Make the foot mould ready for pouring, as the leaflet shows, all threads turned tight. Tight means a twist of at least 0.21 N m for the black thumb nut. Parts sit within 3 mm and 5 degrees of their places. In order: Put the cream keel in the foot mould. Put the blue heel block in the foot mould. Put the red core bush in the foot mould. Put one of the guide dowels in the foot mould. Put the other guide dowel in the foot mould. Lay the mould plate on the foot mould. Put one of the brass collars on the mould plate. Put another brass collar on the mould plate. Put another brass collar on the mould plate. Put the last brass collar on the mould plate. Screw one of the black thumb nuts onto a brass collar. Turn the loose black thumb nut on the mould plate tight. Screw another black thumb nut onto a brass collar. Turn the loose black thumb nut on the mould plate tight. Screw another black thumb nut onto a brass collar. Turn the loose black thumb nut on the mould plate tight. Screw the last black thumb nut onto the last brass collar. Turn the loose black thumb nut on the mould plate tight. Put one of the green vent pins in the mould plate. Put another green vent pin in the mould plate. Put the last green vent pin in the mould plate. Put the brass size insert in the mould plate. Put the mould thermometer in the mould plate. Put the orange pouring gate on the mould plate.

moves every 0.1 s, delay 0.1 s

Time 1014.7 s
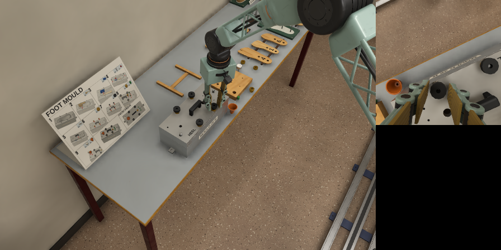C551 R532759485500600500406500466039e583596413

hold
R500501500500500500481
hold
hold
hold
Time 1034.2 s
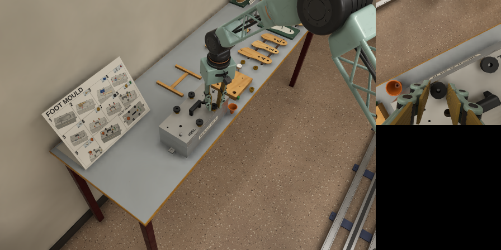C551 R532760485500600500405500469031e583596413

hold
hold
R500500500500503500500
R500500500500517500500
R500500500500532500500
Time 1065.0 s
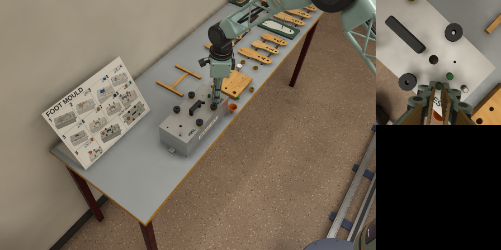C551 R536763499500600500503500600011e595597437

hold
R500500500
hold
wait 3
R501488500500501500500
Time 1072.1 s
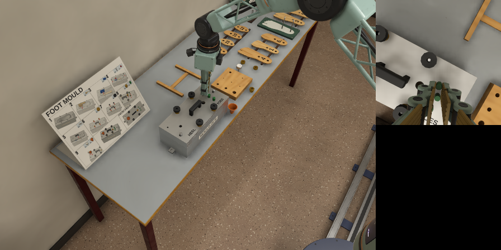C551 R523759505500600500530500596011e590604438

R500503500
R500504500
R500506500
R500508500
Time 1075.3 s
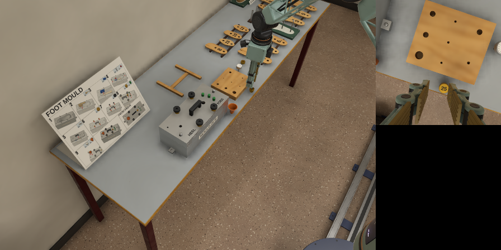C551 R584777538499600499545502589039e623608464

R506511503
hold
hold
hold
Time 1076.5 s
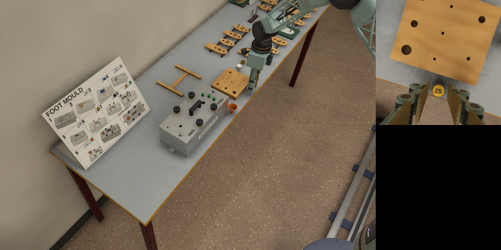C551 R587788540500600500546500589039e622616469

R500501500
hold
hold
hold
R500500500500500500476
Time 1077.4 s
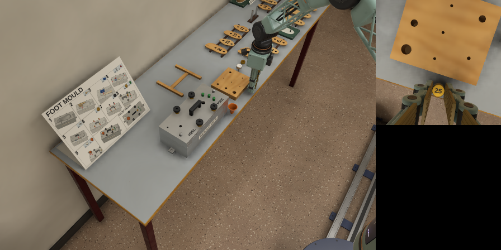C551 R587788539500600500546500589024e622616469

hold
R499494500
R499483499
R493470496
R485462489
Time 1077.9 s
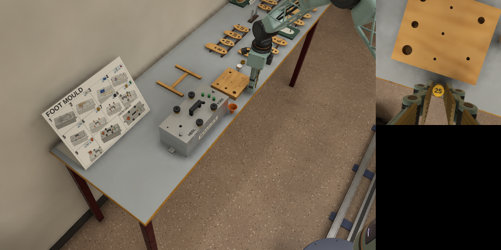C551 R586786539500600500546500589024e623614468

R477464484500496499500
R475471482500489499500
R474479484499484500500
R474484483498481500500
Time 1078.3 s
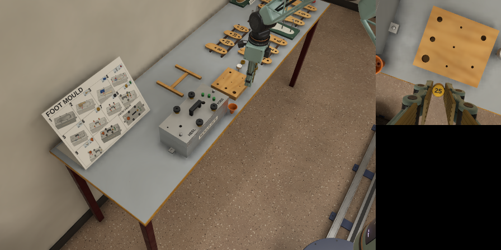C551 R579771534500600501539499592024e619604460

R473484483499480500500
R473486482500481500500
R473487482499481500500
R473488482499481501500
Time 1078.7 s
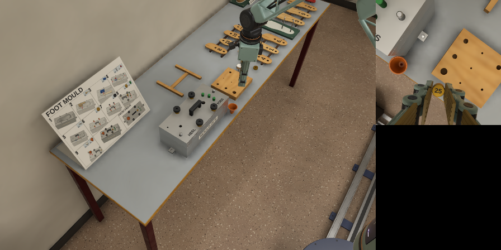C551 R569766528500600501516499599024e614600454

R472488482499481501500
R472488481500481501500
R472489481500480500500
R472490481499481500500
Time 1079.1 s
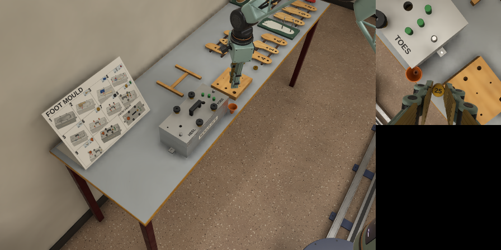C551 R557760519500600500486500599024e608597448

R472491482499481500500
R472491482499481500500
R471490481500481501500
R471490480500481501500
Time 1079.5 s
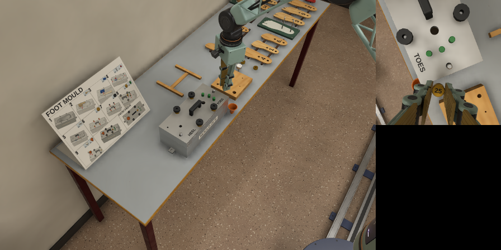C551 R545756512501600500459500591024e602595442

R472491480500480501500
R472492481499481500500
R471492482499481500500
R471492482499481500500
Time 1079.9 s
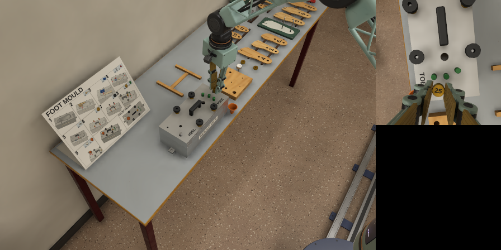C551 R534753503500600500435500576024e596594436

R474499482500483501500
R478510485500487501500
R485519490500492501500
R493522496
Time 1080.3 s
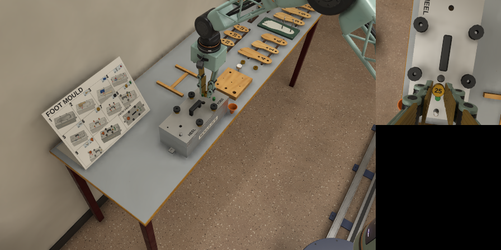C551 R523752496501600500419500559024e590596431

R499517499
R501508501
hold
hold
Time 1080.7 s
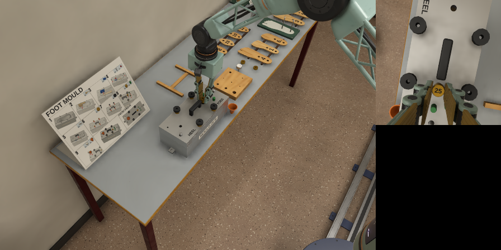C551 R521759495500600500417500557024e588600432

hold
R500501500
R500502500
R500502500
R500502499
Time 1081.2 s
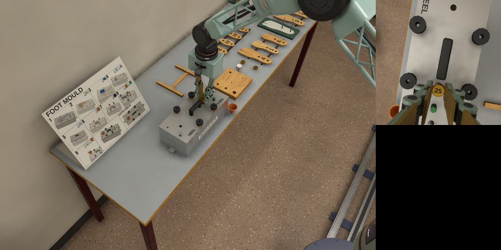C551 R521759495500600500418500557024e588600432

R500503499
R500504500
R500505500
R501505500
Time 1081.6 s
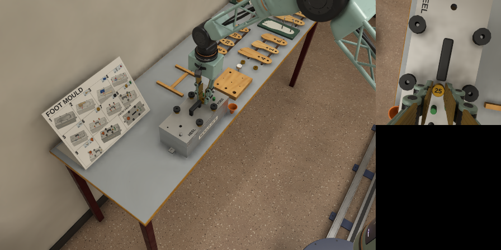C551 R521761495500600500418500557024e587601433

R500505500
R501505500
hold
hold
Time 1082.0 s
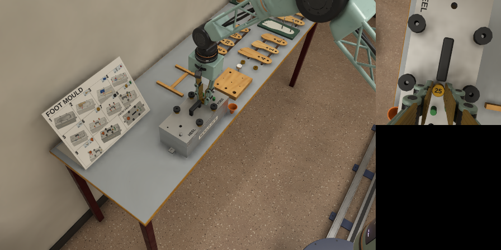C551 R521762495500600500418500557024e587601433

R500502500
R500501500500500500510
R500500500
hold
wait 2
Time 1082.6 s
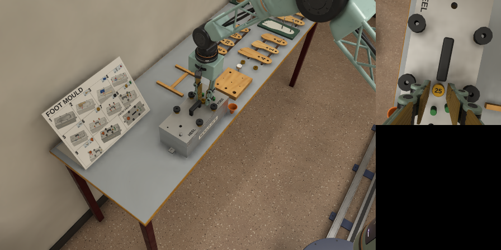C551 R521762495500600500418500557034e587601433

R500496500
R500493500
R500491500
R500493500
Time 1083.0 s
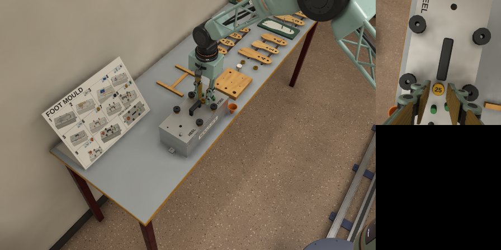C551 R521760495500600500418499557034e588600433

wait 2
R500500500
hold
R500499500500500500466
hold
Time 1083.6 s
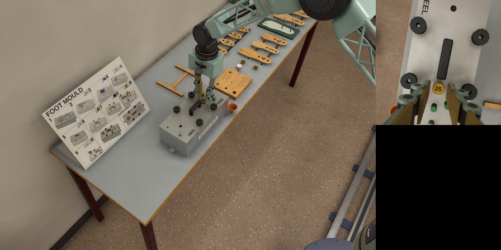C551 R521758495500600500418500557034e588599432

hold
hold
hold
hold
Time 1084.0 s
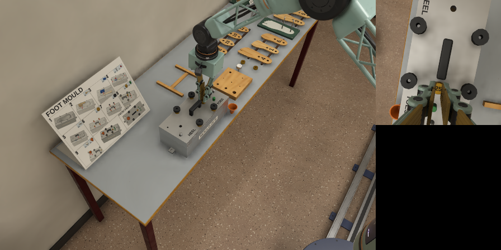C551 R521758495500600500418500557004e588599432

hold
R500502500
R500504500
R500506500
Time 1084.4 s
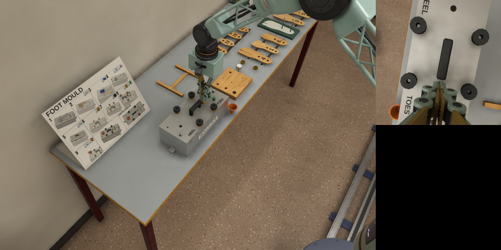C551 R521759495500600500418500557000e588599432

R500507500
R500508500
R500509500
R500513499
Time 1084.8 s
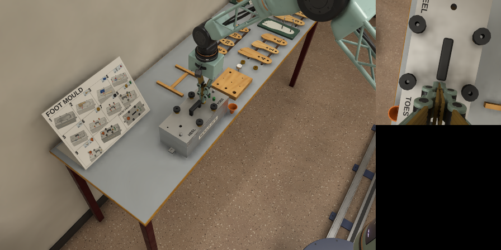C551 R521760495500600500418499557000e587600433

R501514499
R501514499
R501515499
hold
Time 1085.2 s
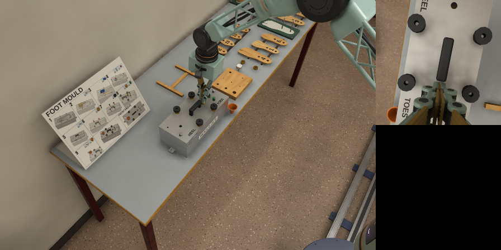C551 R521762495499600501418499557000e587601433

hold
hold
R501513499
R501509500
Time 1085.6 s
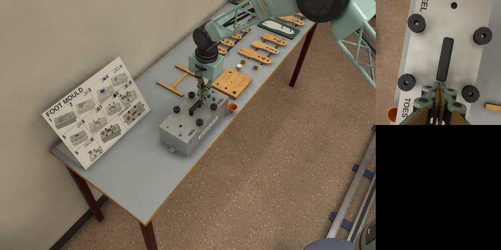C551 R521762495499600501418499557000e587601433

R500504500
hold
R500503500
hold
hold
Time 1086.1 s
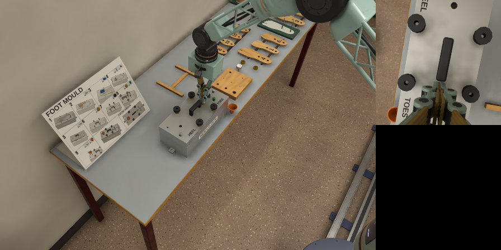C551 R521762495500600500418500557000e587601433

R501492500
R502481503
R510473514
R518476528
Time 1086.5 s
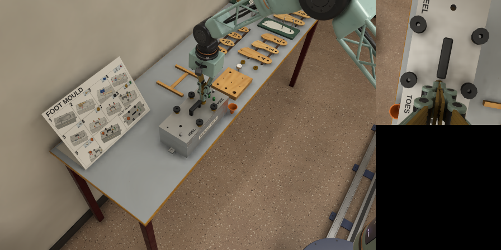C551 R522757496499600501418499557000e588599432

R525486539
R529496544499500500540
R530505546500500500540
R530509547500500499540
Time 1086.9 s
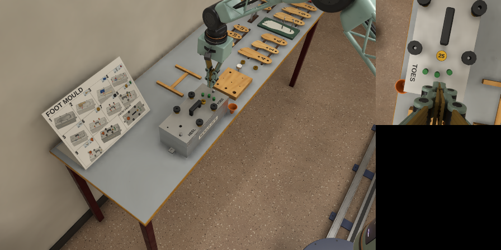C551 R532752512499600500418500557000e596598439

R530510546501500499540
R529513546501500500528
R530513545
R530514545
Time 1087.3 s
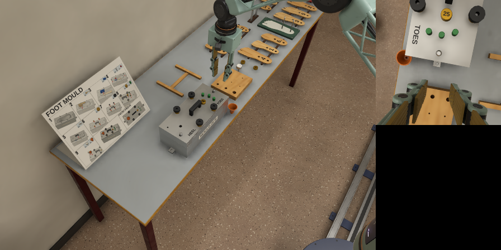C551 R544756531500600499417501556046e602606451

R529515545
R529516545
R529516544
R529517544
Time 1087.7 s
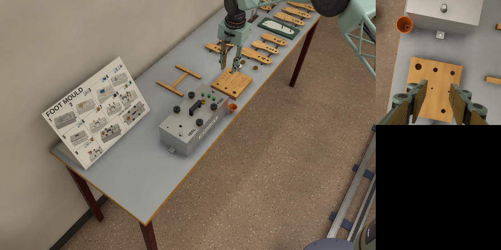C551 R556762549500600498417501556046e609617462

R529518544
R528518544
R526518541
R523517536
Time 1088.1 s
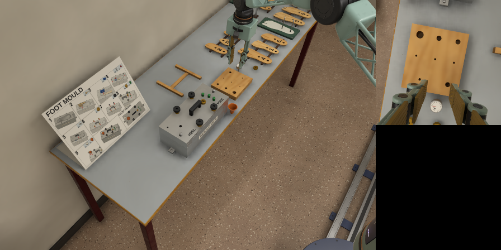C551 R568769567500600498417501556046e616631473

R517516527
R511514518
R504509509
hold
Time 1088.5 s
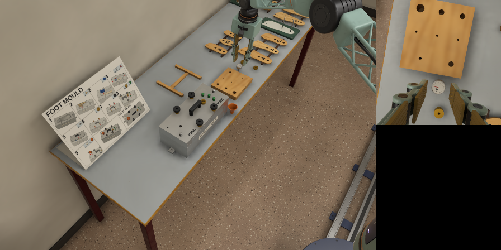C551 R574774577499600499417500557046e621644479

hold
hold
R500508500
R500516499
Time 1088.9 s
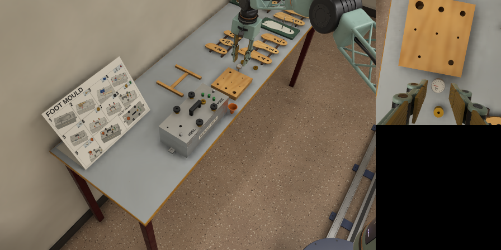C551 R574775577500600500417500556046e621644479

R500518499
R499512500
R500507500
R500506500
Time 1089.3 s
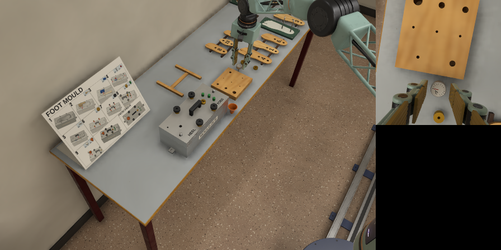C551 R574781577500600500417500556046e620648480

R500504500
R500502500
hold
hold
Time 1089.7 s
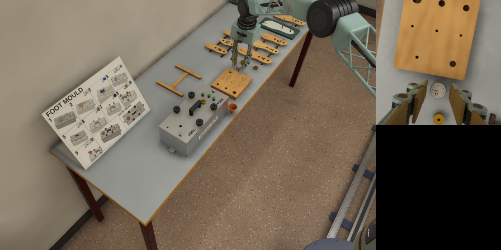C551 R574783577500600500417500556046e620649480

hold
hold
R500500500500500500475
hold
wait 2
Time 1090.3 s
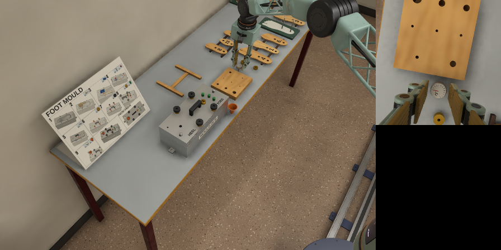C551 R574783577500600500417500556042e620649480

hold
hold
R500498500
R499488499500502500500
R497476497500503500500
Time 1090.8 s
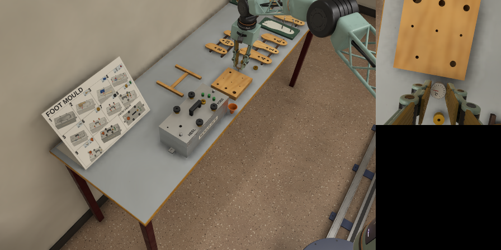C551 R574783577500600500417500556030e620649480

R493464491500506500500
R487458485499508499500
R480458475499509499500
R475461469499509499500
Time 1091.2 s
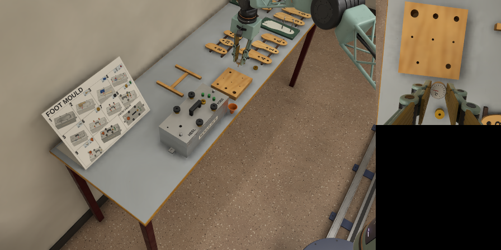C551 R571770574499600501422499563030e620637477

R471468464499509499500
R469472461498509500500
R467478459498510500500
R467481458498510500500
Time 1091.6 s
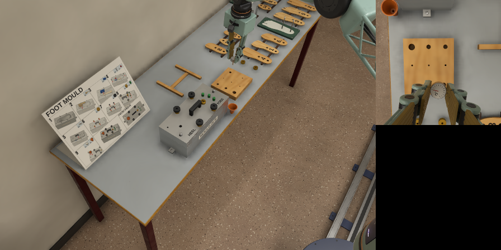C551 R560756560500600501431499572030e614621467

R466484457499510500500
R466486457499509500500
R465487456499509500500
R465489456498509500500
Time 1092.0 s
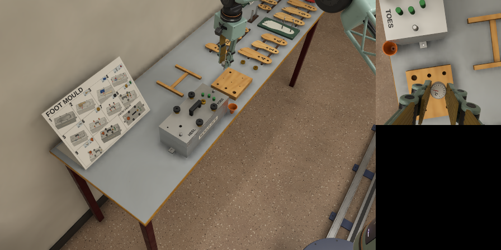C551 R547749543500600502442498582030e606609456

R465491456498509500500
R465492456498509500500
R465493456499510500500
R465494456499510500500
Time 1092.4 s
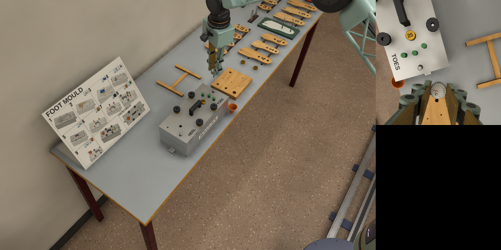C551 R533746524500600501453499588030e598603445

R465494456499509500500
R465496456499509500500
R465496456499510501500
R465496456499510501500
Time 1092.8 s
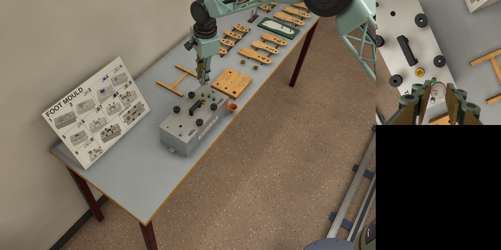C551 R520744509500600501464499593030e590599434

R465498456499509501500
R464499456498509500500
R464501456499509500500
R465502456499509501500
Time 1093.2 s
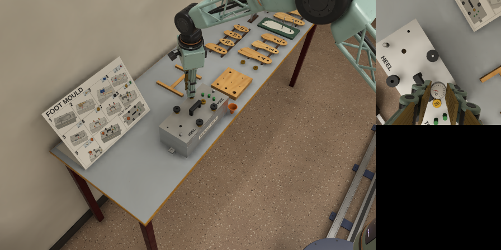C551 R504742488500600501480499598030e582597423

R466505456499509501500
R466509457499510501500
R469515461499509501500
R474519467499508501500
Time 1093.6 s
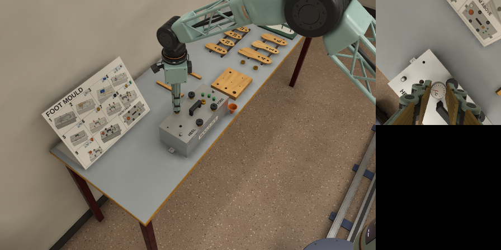C551 R492744472500600501491499600030e574599413

R483521479499505501500
R491521489499503501500
R497513497
hold
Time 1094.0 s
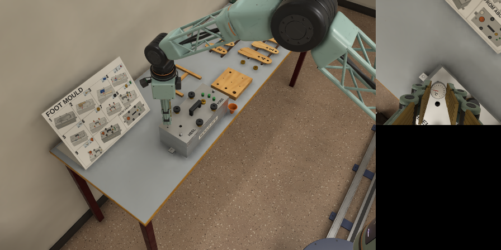C551 R482753460501600500502500600030e567604409

hold
hold
R500501500
R500502500
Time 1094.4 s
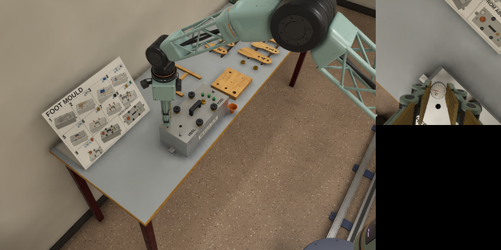C551 R482753460500600500502500600030e567604410

R500503500
R500503500
R500503500
R500503500
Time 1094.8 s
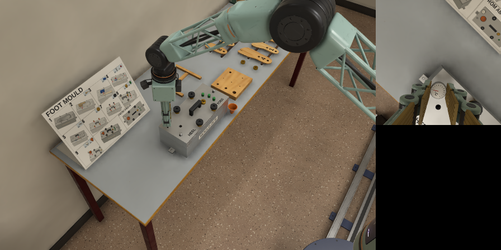C551 R482754460500600500502500600030e567605410

R500504500
R500503500
R500502500
hold
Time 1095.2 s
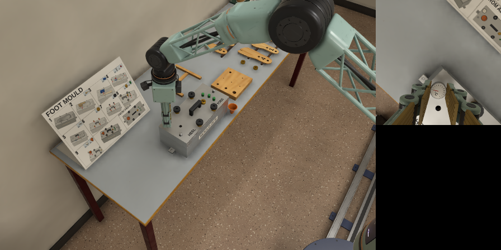C551 R482756460500600500502500600030e566606410

hold
R500503500
R500507500
R500511500
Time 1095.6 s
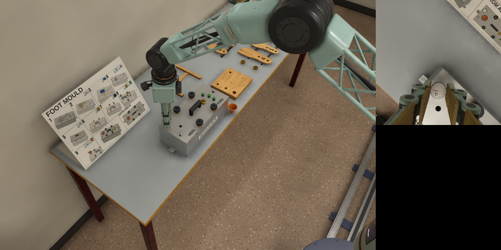C551 R482757460500600500502500600030e566606410

R500513500
R500511500
R500509500
R500506500
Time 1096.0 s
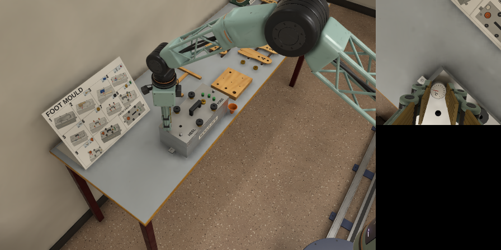C551 R482762460500600500502500600030e565609411

R500505500
hold
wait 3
R500501500500500500510
hold
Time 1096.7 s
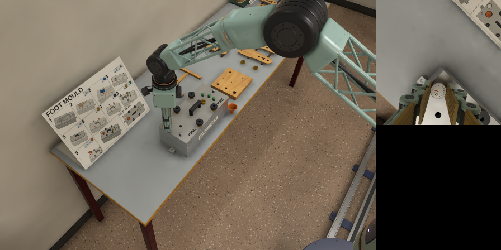C551 R482763460500600500502500600030e564610411

hold
R500500500
hold
hold
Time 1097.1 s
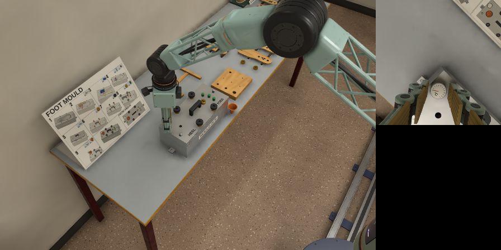C551 R482763460500600500502500600040e564610411

hold
hold
R501488500
R504476502500500500519
R517468509
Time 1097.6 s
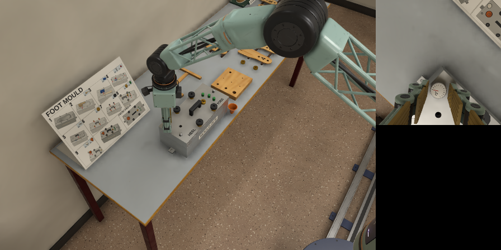C551 R482762460500600500502500600040e565609411

R530471518
R543480524
R548486527
R550493528
